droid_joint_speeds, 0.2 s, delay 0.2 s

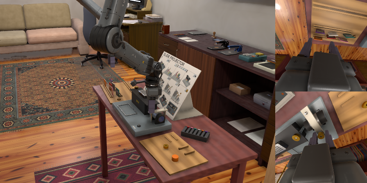R joints -31 11 -19 96 0 -63 51, 176 -187 111, 0 1 -100, -48 -87 0, 28. L joints 8 62 -56 94 -45 -30 82, 267 398 171, 0 0 -100, -27 -96 0, 59. Torso joints 728. Base. Camera -540 -1175 718, 50 77 -39, 84 -54 1

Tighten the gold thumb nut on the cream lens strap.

[0.34, 0.50, -0.50, -0.03, -0.59, 0.11, -0.85, 0.70, 0.00, 0.00, 0.00, 0.00, 0.00, 0.00, 0.00, 0.37, 0.001, 0.000, 0.000, 0.00]
